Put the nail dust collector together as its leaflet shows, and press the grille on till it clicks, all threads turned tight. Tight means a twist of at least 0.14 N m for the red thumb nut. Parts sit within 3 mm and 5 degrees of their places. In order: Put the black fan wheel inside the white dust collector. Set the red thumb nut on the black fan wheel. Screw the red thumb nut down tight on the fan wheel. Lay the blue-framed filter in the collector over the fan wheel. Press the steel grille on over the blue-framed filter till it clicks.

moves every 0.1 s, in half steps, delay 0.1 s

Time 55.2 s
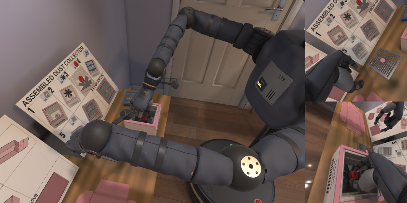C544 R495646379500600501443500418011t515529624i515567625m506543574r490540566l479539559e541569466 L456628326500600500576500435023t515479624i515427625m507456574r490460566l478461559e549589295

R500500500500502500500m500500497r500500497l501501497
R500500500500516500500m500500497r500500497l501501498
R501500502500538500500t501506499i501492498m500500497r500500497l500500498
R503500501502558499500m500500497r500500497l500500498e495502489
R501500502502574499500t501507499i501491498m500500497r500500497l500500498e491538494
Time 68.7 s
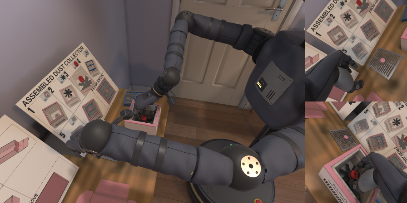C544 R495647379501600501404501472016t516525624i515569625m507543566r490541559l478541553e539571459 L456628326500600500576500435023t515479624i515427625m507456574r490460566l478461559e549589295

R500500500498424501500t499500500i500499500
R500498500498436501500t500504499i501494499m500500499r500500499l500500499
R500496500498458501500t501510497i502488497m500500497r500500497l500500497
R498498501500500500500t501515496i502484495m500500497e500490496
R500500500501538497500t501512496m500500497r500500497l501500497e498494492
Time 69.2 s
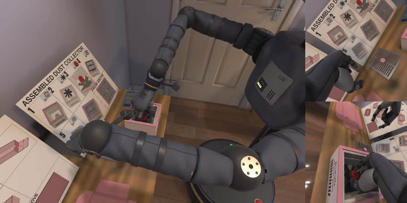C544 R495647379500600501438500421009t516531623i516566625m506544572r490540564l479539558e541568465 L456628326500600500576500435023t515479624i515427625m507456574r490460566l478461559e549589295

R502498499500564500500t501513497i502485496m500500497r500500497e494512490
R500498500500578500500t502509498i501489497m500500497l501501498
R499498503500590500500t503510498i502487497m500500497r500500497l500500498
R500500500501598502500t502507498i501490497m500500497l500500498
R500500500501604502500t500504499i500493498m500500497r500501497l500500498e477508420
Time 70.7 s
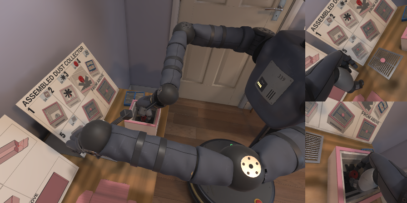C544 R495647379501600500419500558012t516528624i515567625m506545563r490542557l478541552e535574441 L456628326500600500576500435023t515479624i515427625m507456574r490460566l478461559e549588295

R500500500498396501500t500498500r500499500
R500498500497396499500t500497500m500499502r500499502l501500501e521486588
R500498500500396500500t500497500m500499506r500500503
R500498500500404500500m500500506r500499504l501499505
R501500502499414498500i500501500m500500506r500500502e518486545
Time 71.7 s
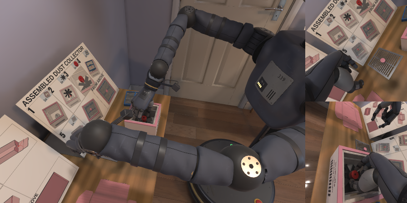C544 R495647379500600501441501419013t515528624i515568625m506543574r490540566l479539559e541569466 L456628326500600500576500435023t515479624i515427625m507456574r490460566l478461559e549589295

R500500500500498500500t500504500i501494499m500500499r500500499l500500499
R502500499t501509498i502487497m500500497r500500497l500500497
Rt501515496i502483495l501500497
R501500502500502500500i502484495m500500497r500500497
R501500502500518500500t501514496i502483495m500500497r500500497l501501498
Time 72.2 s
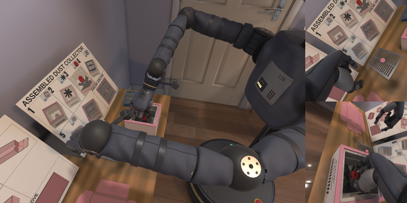C544 R495647379500600501443501418009t515530624i516566625m506543572r491540563l479539557e541570466 L456628326500600500576500435023t515479624i515427625m507456574r490460566l478461559e549589295

R501500502500540500500t501511497i502486496m500500497l500500498
R503500501502560499500t501513496i502484495m500500497r500500497l500500498e495518496
R501500502500576500500t503514496i502483495m500500497r500500497l500500498e491542494
R499500503500586500500t504513496m500500497l500501498
R499500503500592500500m500500497r499501498l500501498
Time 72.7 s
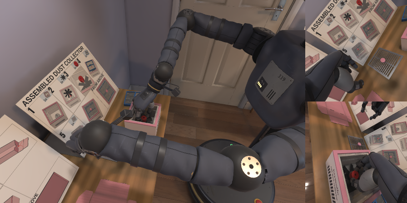C544 R495647379501600500411501454008t514531623i515566625m507544567r491540559l479540554e539574463 L456628326500600500576500435023t515479624i515427625m507456574r490460566l478461559e549589295

R501500502501596502500
R501500502503596501500m500501498r500501499l500501498e479506424
R501500502502596499500
R501500502502594499500t501514496m500501498r500501499l500501499e486512415
R503500501503580501500t500512497i502486496
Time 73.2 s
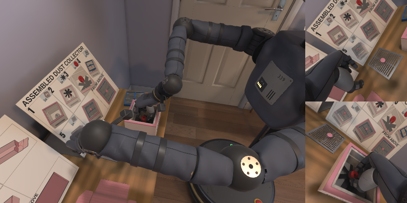C544 R495647379501600499408501540009t516531624i515565625m507545563r490541557l478541551e535577443 L456628326500600500576500435023t515479624i515427625m507456574r490460566l478461559e549589295

R504500502503560501500i502487496e496502448
R504500502500522500500t500505499i501494499m500500501
R503500501500480500500t500499500i500501500
R501500502500444500500t500498500i500502500e505480546
R501500502500420500500t500497500i500502500
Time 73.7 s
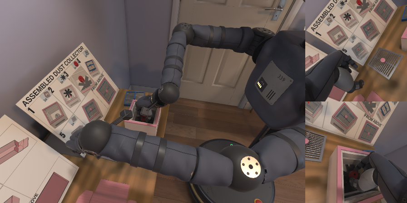C544 R495647379500600500419500559011t517529624i515567625m507545563r490542557l478542551e535575441 L456628326500600500576500435023t515479624i515427625m507456574r490460566l478461559e549589295

R501500502500408500500t499497500i500503500
R500500500500404500500e518486583
R500498500500404500500t500497500i500501500m500499502r500499502l500499501
R502498499497404499500t499497500i500501500m500499505l500498504
R500498500497410499500m500500506r500499506l500499503e520492556
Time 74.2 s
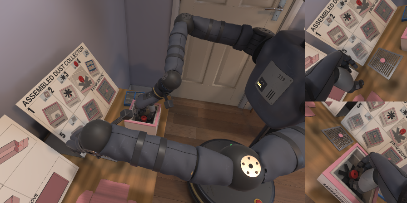C544 R495647379501600501402501478016t516525624i515570625m507544565r490541558l478541552e539573461 L456628326500600500576500435023t515479624i515427625m507456574r490460566l478461559e549589295

R500498500498418501500m500500506l501499505
R500496500498426501500t499504500i500495500m500500506r500500507l501499506e511482522
R500498500498438501500i500495500
R497496499498454501500i500495500
R498500501498476501500t500503501i500500499
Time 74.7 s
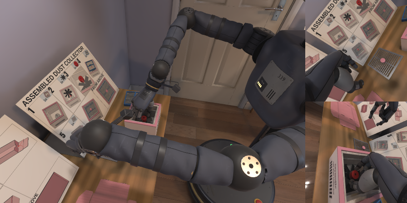C544 R495647379500600501438501422013t515527624i515568626m507544573r490540566l479539559e541571466 L456628326500600500576500435023t515479624i515427625m507456574r490460566l478461559e549588295

Rt501502500i501495499r500500499
Rt501508498i502489498m500500498r500500497l500500498
Rt501514495i502483495m500500497
Rt501514495i502483495m500500497r500500497l501500497
Rt501512497i502485496m500500497r500500497l501501497
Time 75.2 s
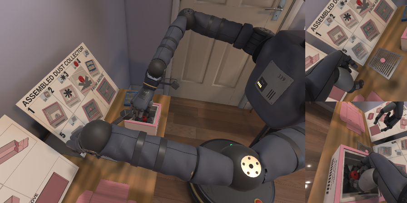C544 R495647379500600500443500418009t515530624i515565625m507544571r490540563l479539558e541571467 L456628326500600500576500435023t515479624i515427625m507456574r490460566l478461559e549588295

R504498502502500499500t500510498i502488497m500500497r500500497
Rt500508498i502489497m500500497r500500497l500500498
Rt500509498i502487497m500500497r500500497l500500498
Rt501511497i502485496m500500497l500500498
Rt501512496i502483495m500500497r500501497l500501498
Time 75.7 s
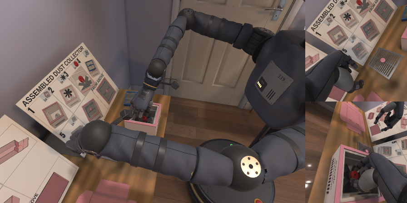C544 R495647379500600501443500418009t515530624i515566626m507544566r490540559l479540554e541571467 L456628326500600500576500435023t515479624i515427625m507456574r490460566l478461559e549588295

Rt501515495i503480493m500500497l500501498
R501500502500504500500t502520493i505475491m500501498
R501500502500512500500m500501498r499501499l500501499
R504500502502530499500t502521493l500501499e500502500
R506500501502552499500r499501499e497522499
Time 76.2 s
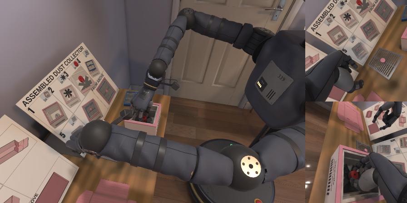C544 R495647379500600501434501425008t514532624i520565626m507545563r490542557l478541551e541571467 L456628326500600500576500435023t515479624i515427625m507456574r490460566l478461559e549589295

R504500502500566500500i500475490r500502499e494532494
R502500503500570500500t506519493
R502500503500570500500
R503502501500566500500t508519493
R503502501502560499500
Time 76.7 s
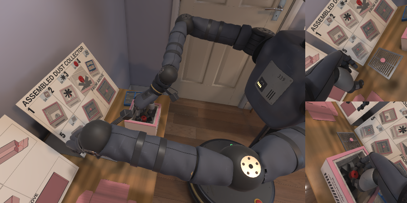C544 R495647379500600500403500476008t512532623i520565626m507545563r490543556l478542551e539577461 L456628326500600500576500435023t515479624i515427625m507456574r490460566l478461559e549589295

R502502503502550499500e488498461
R504502502503540501500t508520493
R504502502503522501500
R503502501500508500500
hold
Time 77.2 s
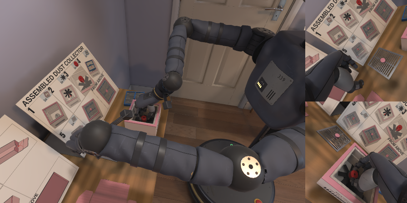C544 R495647379500600500400500505008t515532624i520565626m507545563r490543556l478542551e537577455 L456628326500600500576500435023t515479624i515427625m507456574r490460566l478461559e549589295

Rt508520493
R503502501502502499500
R503504501502510499500
R503504501499522498500
R504504500499530498500
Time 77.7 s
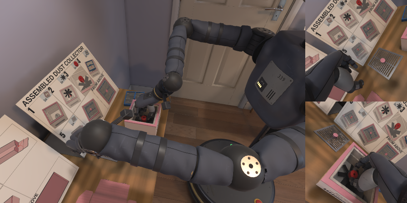C544 R495647379500600500401500513009t517531624i520565626m507545563r490543556l478542551e536577453 L456628326500600500576500435023t515479624i515427625m507456574r490460566l478461559e549589295

R504506500502532499500
R503506501502520499500
R503504501500508500500
R503504501t508521493
hold
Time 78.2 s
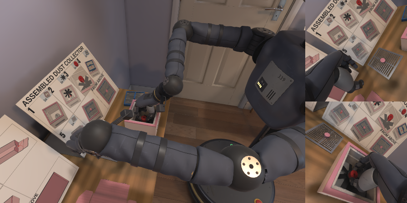C544 R495647379500600500404500527008t516531624i520564626m507545563r490543556l478542551e536578449 L456628326500600500576500435023t515479624i515427625m507456574r490460566l478461559e549589295

R503504501501504497500
R503504501501516497500
R502506499500532500500e495502468
R502506499500550500500t509521492
R503504501500564500500
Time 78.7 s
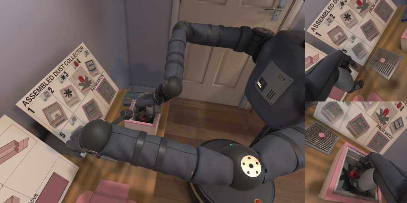C544 R495647379500600500412500547008t516531624i521564626m507545563r490543556l478542551e535579444 L456628326500600500576500435023t515479624i515427625m507456574r490460566l478461559e549589295

R503504501502566499500
R502504499502560499500
R502504499500552500500t512522492e498510459
R503504501500540500500
R501504502500524500500
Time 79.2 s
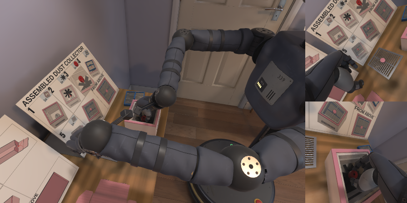C544 R495647379500600500445500583008t514531624i521563625m507545563r490543556l478542551e534582433 L456628326500600500576500435023t515479624i515427625m507456574r490460566l478461559e549589295

hold
hold
R500502500t510516495i498481493
Rt503505499i499495499
Rt500499500i500501500
Rt501498500i501502500
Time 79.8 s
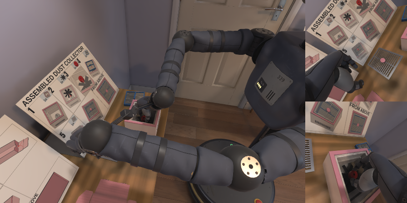C544 R495647379500600500448500585009t513530624i520564626m507545563r490543556l478542551e534583432 L456628326500600500576500435023t515479624i515427625m507456574r490460566l478461559e549589295

Rt501497500i501503500
Rt501495500i501504500m500500501
Rt502494500i498506500m500499505r500499502l500499501
Ri496504500m500498507r500498506l501498505
R500498500m499498508r500498504l500499504
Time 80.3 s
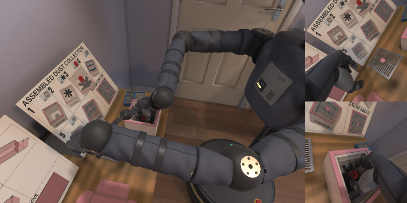C544 R495647379500600500448500586017t514525624i521569626m507545564r490543556l478542551e534583432 L456628326500600500576500435023t515479624i515427625m507456574r490460566l478461559e549589295

R499498498i496500500m499500506r500498506l500500504
Rm499501504r500499505l500499504
Rr500499505
Rr500500502l501499503
Rm500500501r500500501
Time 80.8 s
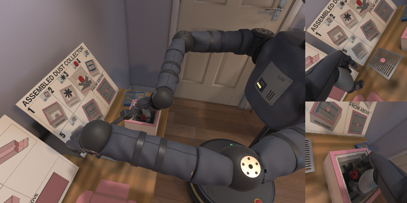C544 R495647379500600500448500586020t515522624i516571626m506544573r490540565l478539559e534583431 L456628326500600500576500435023t515479624i515427625m507456574r490460566l478461559e549589295

R500488500500496500500
R500468500500488500500
R501446502500478500500
R500426504500470500500
R495428519500464500500t500504501i499494500
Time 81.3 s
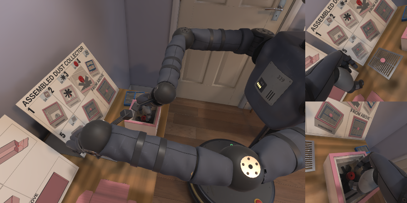C544 R495641379500600500441500581020t515522624i516571626m506543574r490540566l479539560e534579434 L456628326500600500576500435023t515479624i515427625m507456574r490460566l478461559e549589295

R488446538500462500500e510458569
R481470561502462499500t500504500i500494499e514470585
R476488576502462499500i500496499e520484593
R475504581500462500500t500508498i501491498m500500499r500500499l500500499e526500599
R475514578500462500500t500503500i500499500m500500501r500500501l501500500e530506594
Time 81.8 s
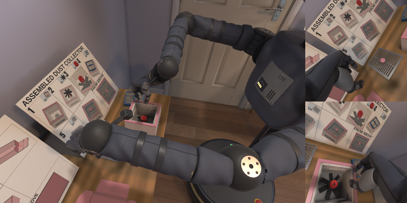C544 R490629393500600500415500553012t515527624i515564625m506543574r490540566l479539560e539570459 L456628326500600500576500435023t515479624i515427625m507456574r490460566l478461559e549589295

R476526576500462500500t501507499i501495499m500500499r500500499l500500499e534514590
R478536572500462500500t500499501i499504501m500500501r500500501l500500501e535520580
R480546566500462500500e537528576
R480554564498464501500e537526564
R484554554498468501500e531524551
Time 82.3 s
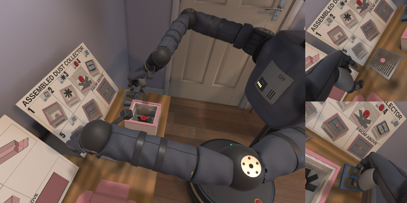C544 R484638413501600501402500519008t515530624i515563625m506543574r490540566l479539560e548576480 L456628326500600500576500435023t515479624i515427625m507456574r490460566l478461559e549589295

R488542542500474500500t500499500 Le501506502
R491526527500482500500
L502504499500502500500
hold
hold
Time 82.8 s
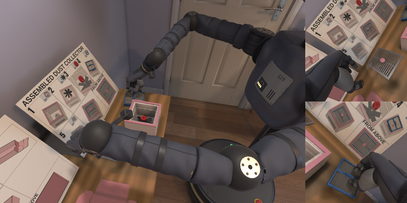C544 R481646421501600500400501502009t515529625i515564625m506544574r490540567l479539560e551580485 L456628326500600500576500435023t515479624i515427625m507456574r490460566l478461559e549589296

hold
R500512500
R500524500
R502530499498500501500e498508497
R501526497t500505500i501496500
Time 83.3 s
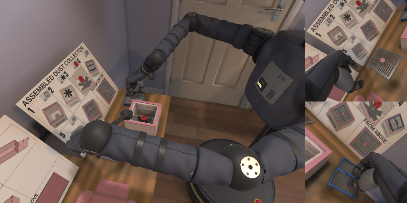C544 R481649420501600500400501502009t515529625i515564625m506544574r490540567l479539560e551581485 L456628326500600500576500435023t515479624i515427625m507456574r490460566l478461559e549589296

R499516498t500506500i501495500
R500508500i501495500
Rt500505500i500495500
Rt500505500i500495500
Rt500505500i500495500
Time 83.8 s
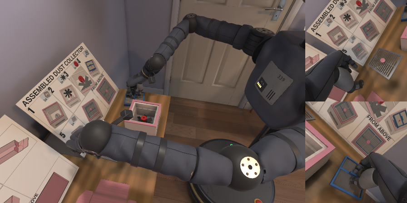C544 R481652420500600500400500502000t515536625i516558626m506544574r490540567l479539560e551582484 L456628326500600500576500435023t515479624i515427625m507456574r490460566l478461559e549589296

Rt500505500i501494500
Rt500504498i501495498m500500499r500500499l500500499
Rt501507497i502492497m500500497r500500497l501500497
R500498500
R500478500t501510497i501491497m500500497r500500497l501500497
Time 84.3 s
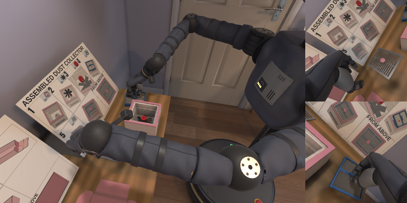C544 R481652420500600500400500502000t515538624i517555626m506544573r490540565l479539558e551582484 L456628326500600500576500435023t515479624i515427625m507456574r490460566l478461559e549589296

R500454500m500500497r500500497l500500497
R502428499m500500497r500500497
R502410496e504460502
R506406480500502500500m500500497r500500497l500501498e496456490
R512416458500504500500e489456478
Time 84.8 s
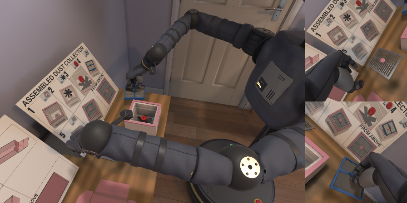C544 R481635420500600500400500503000t515539624i516555626m506544569r490540561l479539555e552573485 L456628326500600500576500435023t515479624i515427625m507456574r490460566l478461559e549589296

R521442431502506499500
R527468413502510499500m500501498r500501499l500501499
R529492405500512500500
R529504402500512500500e460492424
R529510402500510500500m500500499r499501499e462490415
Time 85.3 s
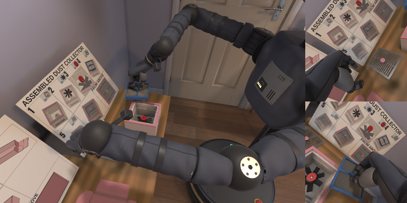C544 R488625399500600500401500511000t515539624i516555626m506545565r490541558l478541553e543568469 L456628326500600500576500435023t515479624i515427625m507456574r490460566l478461559e549589296

R530510407500510500500
R525508422500508500500
R519506439500506500500
R511502468
hold
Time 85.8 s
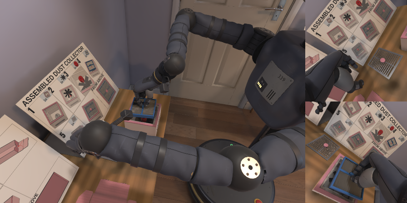C544 R494627379500600500402500518000t515539624i516555626m506545565r490541558l478541552e537568453 L456628326500600500576500435023t515479624i515427625m507456574r490460566l478461559e549589296

R500498500
hold
R500500500500502500500
R499506503499506503500
R498512504499508506500
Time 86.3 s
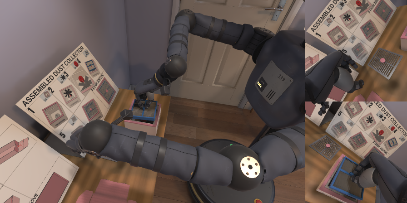C544 R495627378500600500402500520000t515539624i516555626m506545565r490541558l478541552e537569452 L456628326500600500576500435023t515479624i515427625m507456574r490460566l478461559e549589296

R499516506500508504500
R500518504499506503500
R501518502
R500516500
R500510500
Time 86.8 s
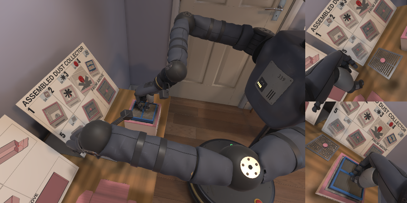C544 R494632379497600499403497525000t515539624i516555626m506545565r490541558l478541552e537571451 L456628326500600500576500435023t515479624i515427625m507456574r490460566l478461559e549589296

hold
hold
hold
R500508500
R500518500
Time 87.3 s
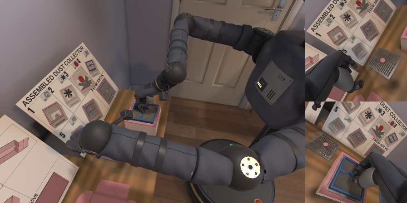C544 R494634379497600499403497525000t515539624i516555626m506545565r490541558l478541552e536572451 L456628326500600500576500435023t515479624i515427625m507456574r490460566l478461559e549589296

R500524500e498508492
R500522500e499504494
R502514499
R500508500t501507498i501493498r500501500
R500502500t500502499i500498499
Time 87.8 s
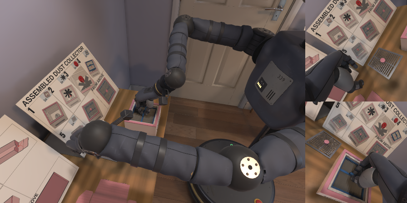C544 R494638378497600499403497525000t515539624i516555626m506545565r490542558l478541552e536574451 L456628326500600500576500435023t515479624i515427625m507456574r490460566l478461559e549589296

Rt500499500i500501500r500499500
Rt500498500i500502500r500499500
Rt500497500i499503500
Rt500496500i499504500
Rt500495500i499506500m500500502r500500503l500499502
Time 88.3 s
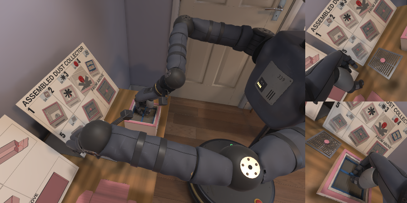C544 R494638378497600499403497525001t515535625i516558626m506545565r490541558l478541552e536574451 L456628326500600500576500435023t515479624i515427625m507456574r490460566l478461559e549589296

Rm500497505r500499504l501498503
Rm500498505l501499505
Ri500501500m500500503r500500502
Rm500500502r500500502l500500503 Lt500504501i499494501
Rm500500502r500500502 Lt500514502i499483502
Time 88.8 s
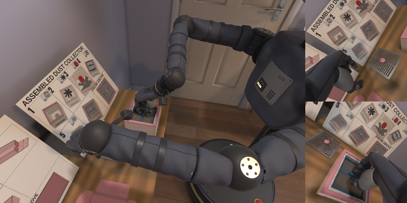C544 R494638378497600499403497525006t515531624i515563626m506543570r490540563l479539558e536574451 L456628326500600500576500435024t515480624i515426626m507456574r490460566l478461559e549589296

Rm500500502r500500502l500500502 Lt500525500i499473499
Rm500500502r500500502 Lt501527498i501475497
Rm500500502r500500502 Lt500520497i501484497
Rm500500502 Lt500510498
Rm500501502
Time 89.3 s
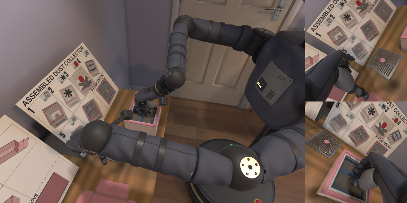C544 R494638378497600499403497525006t515531625i515563626m506543573r490540566l478539560e536574451 L456628326500600500576500435071t515512623i515395624m507456574r490460566l478461559e549589296

hold
R501494502 L502504503t500494501i500505501
R501480502502500499500 L504520518t500489501i500512501
R500464507501496497500 L509538534t500486500i500512500
R502450527500486496500 L512554551t500487496
R504448549500476496500 L516564561t500488490i500509488
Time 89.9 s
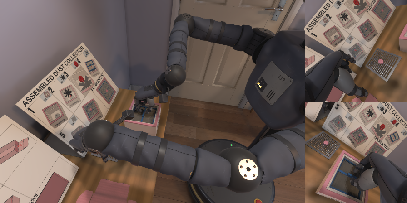C544 R494634379498600500403498524007t515531625i515563626m506544575r490540566l478539560e537572452 L457632330500600500576500435054t515501624i515408626m507456574r490460566l478461559e550592296

R505460565501470497500 L517568567t501487484i501512483e504534510
R506476571502466499500 L516566565t501490486i501510484
R506482571500464500500e546492591 L512556554t501488491i501509492
R506484571499464498500 L510544539t499499499i499499501
R507484573499464498500 L505522520t500496499i500504499m500500499r500499498l501500499
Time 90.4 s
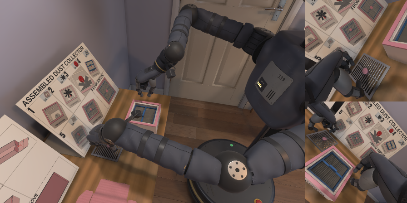C544 R495625396500600500400500496007t515531625i515563626m506544575r490540566l478539560e545568474 L460649346500600500576500435027t516482607i516424608m507456574r490460566l478461559e550601299

R506484571500464500500 Li501505499m500500501r500499500l501500500
R504484572500464500500 Lt501496499i501502498
R505484570500466500500 Li500503500r500500501
R504486561500470500500 Lt500501500i500502500m500500499r500500499
R505488546500476500500 Lt500499500i500502500m499500500r500501500
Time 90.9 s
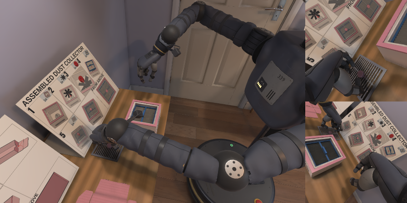C544 R497620417500600499408500461007t515531625i515563626m506544575r490540566l478539560e563571497 L461652349500600500576500435020t517477606i517428607m507456575r490459566l479461559e550603300

R503494524500486500500 Lt500500499i500502500m500500499
R500498507 Lt500497499i500504499m500500498r500500498l500500499
Lt500499500i500499500m500501500r500499500l500500501
Lt500500501m500500501l500500501
L500502500r500500501
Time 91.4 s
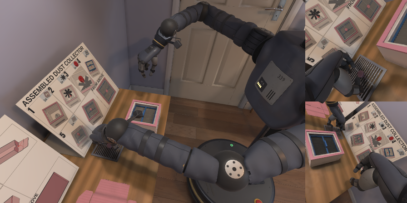C544 R497619421500600499412500453007t515531625i515563626m506544575r490540566l478539560e566572499 L461652349500600500576500435017t517476606i517431607m506457573r490460565l479461559e550603300

L501516502
L501530502
R500500500 L500536500
L499532498t501495500i501505500
L500520500
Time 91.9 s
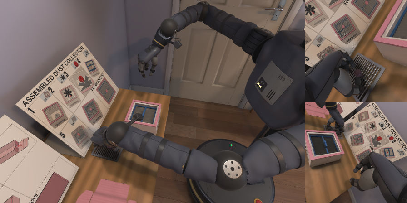C544 R497619421500600500412500453007t515531625i515563626m506544575r490540566l478539560e566572499 L461658349500600500576500435019t517476607i517429607m506456574r490460566l479461560e551606302

Li500505500
Li500505501
Lt500499500
L500502500t500499500i501505500
Lt500497500i501505500
